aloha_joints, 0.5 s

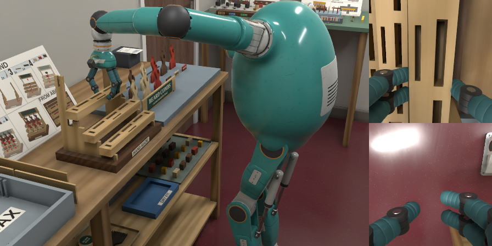R joints -3 59 -74 90 7 -31 -15, 16 -390 491, 1 -2 -100, 0 100 -2, 21, tips 0 -20 146, 12 18 146, -12 18 146. L joints 106 101 -106 96 -78 81 22, 388 523 1026, 0 8 -100, 99 16 1, 36, tips 0 27 145, 12 -27 146, -12 -26 146. Torso joints 489. Base. Camera -600 1567 1586, 49 -76 -43, -84 -54 -1
[1.849, 1.767, -1.843, 1.683, -1.353, 1.422, 0.378, 0.29, 0.000, 0.027, 0.145, 0.012, -0.027, 0.146, -0.012, -0.026, 0.146, -0.055, 1.036, -1.292, 1.572, 0.124, -0.544, -0.265, 0.17, 0.000, -0.020, 0.146, 0.012, 0.018, 0.146, -0.012, 0.018, 0.146, 0.489, 0.000, 0.000, 0.000]

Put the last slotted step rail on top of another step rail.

[1.840, 1.759, -1.845, 1.677, -1.354, 1.412, 0.378, 0.17, 0.000, 0.005, 0.136, 0.012, -0.008, 0.141, -0.012, -0.008, 0.141, -0.055, 1.036, -1.292, 1.571, 0.124, -0.544, -0.265, 0.17, 0.000, -0.020, 0.146, 0.012, 0.018, 0.146, -0.012, 0.018, 0.146, 0.489, 0.000, 0.000, 0.000]
